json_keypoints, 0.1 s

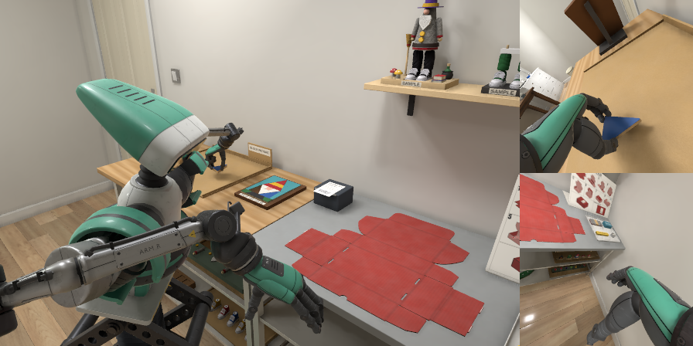R 403 -290 226, 0 0 -100, 100 0 0, 96, tips 15 -12 123, 21 106 124, 4 106 125, -13 107 122, -28 104 102. L 56 817 62, -2 1 -100, 92 -39 -2, 39, tips 15 -20 125, 24 -75 125, 6 -72 125, -10 -40 60, -21 -40 54. Base. Camera 424 -804 725, -9 92 -39, 100 8 -3
{"right": {"points": [403.5, -289.7, 345.8, 345.5, -289.8, 225.8, 461.5, -289.8, 225.7], "thumb": [14.9, -12.0, 123.1], "index": [21.1, 105.6, 124.2], "middle": [3.9, 106.3, 125.3], "ring": [-12.6, 106.7, 121.6], "little": [-28.2, 104.4, 102.2]}, "left": {"points": [59.0, 816.5, 181.8, 83.2, 805.6, 61.1, 29.1, 828.7, 62.6], "thumb": [15.0, -19.6, 124.5], "index": [24.1, -75.3, 125.5], "middle": [5.6, -71.6, 124.7], "ring": [-9.9, -39.9, 59.8], "little": [-21.3, -39.9, 53.9]}, "base": [0.0, 0.0, 0.000]}

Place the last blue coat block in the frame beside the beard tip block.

{"right": {"points": [403.8, -289.8, 345.6, 345.7, -289.8, 225.6, 461.7, -289.7, 225.6]}, "left": {"points": [114.6, 769.0, 186.4, 132.6, 761.3, 66.0, 91.5, 776.3, 66.8], "thumb": [16.1, -30.5, 122.8], "index": [23.1, -68.3, 124.4], "middle": [5.9, -68.5, 123.9], "ring": [-9.9, -41.0, 57.6], "little": [-21.1, -40.6, 52.9]}, "base": [-0.2, 0.2, 0.000]}
